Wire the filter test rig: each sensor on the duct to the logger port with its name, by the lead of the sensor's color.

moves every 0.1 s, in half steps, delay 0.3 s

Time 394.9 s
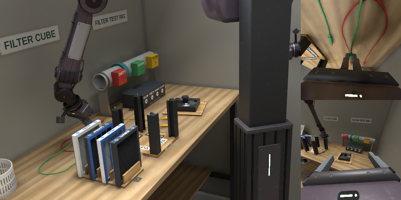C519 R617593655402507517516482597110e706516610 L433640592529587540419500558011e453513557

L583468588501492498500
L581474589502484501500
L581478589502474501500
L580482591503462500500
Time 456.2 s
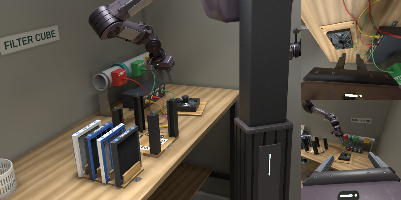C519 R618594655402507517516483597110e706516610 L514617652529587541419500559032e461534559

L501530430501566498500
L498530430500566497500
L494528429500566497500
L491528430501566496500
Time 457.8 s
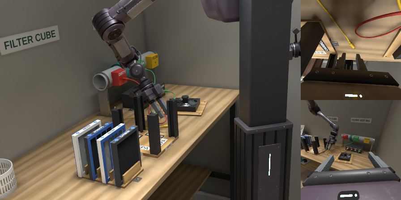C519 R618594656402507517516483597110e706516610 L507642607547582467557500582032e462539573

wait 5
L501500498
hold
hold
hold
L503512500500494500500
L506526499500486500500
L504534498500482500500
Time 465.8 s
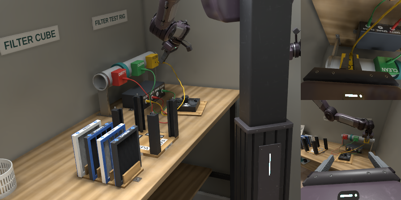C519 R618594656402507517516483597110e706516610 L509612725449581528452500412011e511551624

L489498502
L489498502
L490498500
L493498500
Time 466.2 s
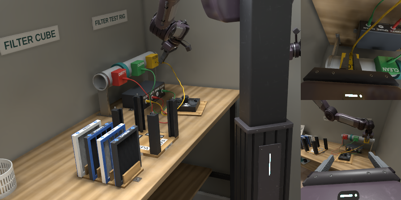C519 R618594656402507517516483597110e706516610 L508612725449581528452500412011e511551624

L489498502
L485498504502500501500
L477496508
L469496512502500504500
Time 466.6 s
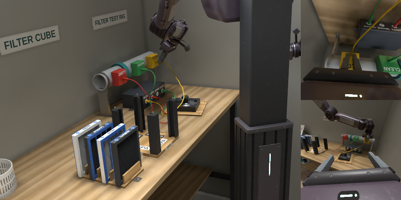C519 R618594656402507517516483597110e706516610 L506612726449582527452500412011e511551625

L469494512504500505500
L473492510
L473496510505498503500
L476498510
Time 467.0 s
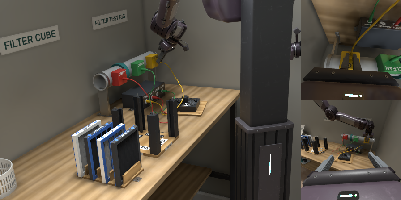C519 R619594655402507517516483597110e706516610 L505612727449582527452499412011e511550626

L480498508
L485496504503498502500
L495496497503500500500
L503496492501500498500
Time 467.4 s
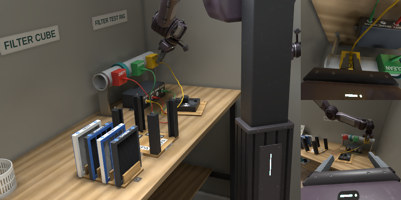C519 R619594655402507517516482597110e706516610 L505612727449581527452499412011e511549626

L504498491
hold
hold
hold
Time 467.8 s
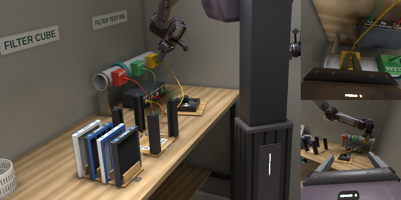C519 R617594656402507517515483597110e706516610 L505612727449582528452500412011e510550625

L503498492498498499510
hold
hold
hold
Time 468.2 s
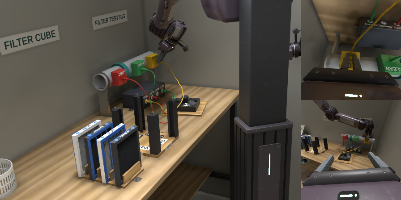C519 R618594656402507517516483597110e706516610 L505612727449581528452500412011e510551625

hold
L502496494500500500500
L498496496500500500539
L502492494
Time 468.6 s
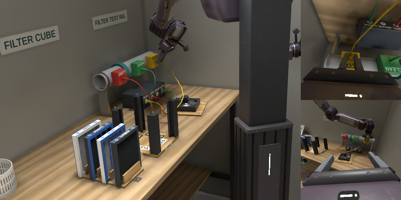C519 R618594656402507517516483597110e706516610 L505612727449582528452500412021e511550625

L509482491
L520470485
L533460477
L549456469
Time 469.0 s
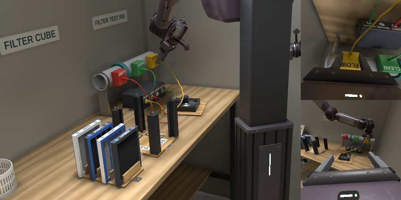C519 R618594656402507517516483597110e706516610 L506611726449582528452500412056e510551625

L561456462
L570458456
L571462455
L561470462
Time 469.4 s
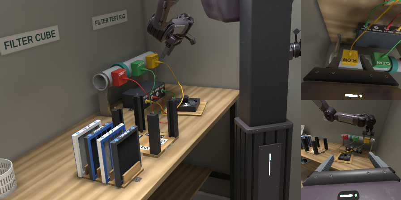C519 R618594656402507517516483597110e706516610 L514604722449582528452500412060e508552623

L545478471
L525486481
L511492491
hold
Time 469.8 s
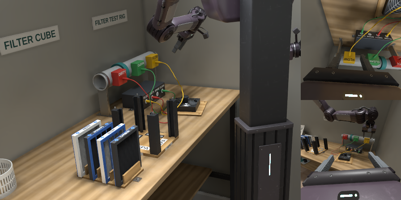C519 R618594656402507517516483597110e706516610 L530595713449582528452500412060e508552622

hold
hold
hold
hold
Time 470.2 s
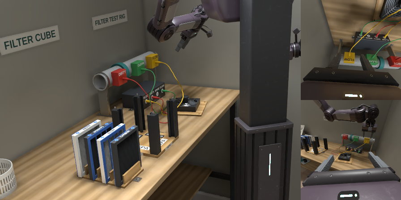C519 R618594656402507517516483597110e706516610 L533594711449582528452500412060e508552623

hold
hold
hold
hold
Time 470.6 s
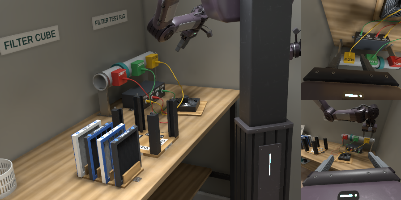C519 R618594656402507517516483597110e706516610 L533594711449582528452500412060e508552623

hold
hold
hold
hold
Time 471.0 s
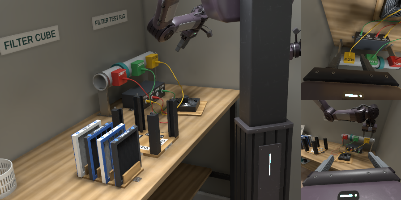C519 R618594656402507517516483597110e706516610 L533594711449582528452500412060e508552623

done
